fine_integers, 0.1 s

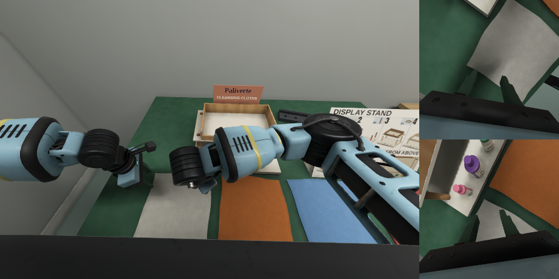R 394 21 917, 35 -16 -92, -75 -64 -18, 46. L 386 222 915, 14 -18 -97, -94 -33 -7, 51. Base. Camera 161 2 1373, 67 1 -74, 2 -100 0
39376,2136,91728,-27609,13350,-6169,4597,38601,22187,91536,24893,-17764,3347,5105,0,0,0

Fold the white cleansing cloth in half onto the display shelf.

38264,2401,91161,-26904,15315,-4978,4597,37630,22424,90947,24430,-18777,2710,4805,0,-15,0
